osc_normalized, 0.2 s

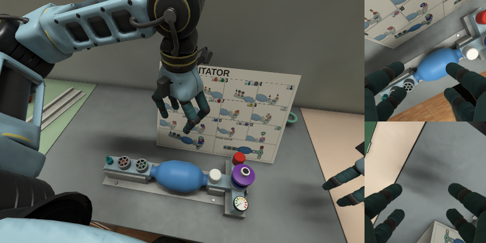R 400 -246 132, -1 1 -100, -72 70 1, 55, tips 19 -35 131, 19 36 131, -19 36 131, -19 -36 131. L 361 145 228, 0 -1 -100, -30 -96 1, 49, tips 18 32 131, 19 -33 131, -19 -33 131, -19 33 131. Base. Camera 122 32 528, 58 27 -77, 42 -91 0

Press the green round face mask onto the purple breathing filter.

[0.000, 0.000, 0.000, 0.000, 0.000, 0.000, 0.03, 0.000, 0.000, 0.000, 0.000, 0.000, 0.000, 0.000, 0.000, 0.000, 0.000, 0.000, 0.000, 0.004, 0.013, -0.020, 0.000, 0.000, 0.000, 0.12, 0.000, 0.000, 0.000, 0.000, 0.000, 0.000, 0.000, 0.000, 0.000, 0.000, 0.000, 0.000, 0.000, 0.000, 0.000]
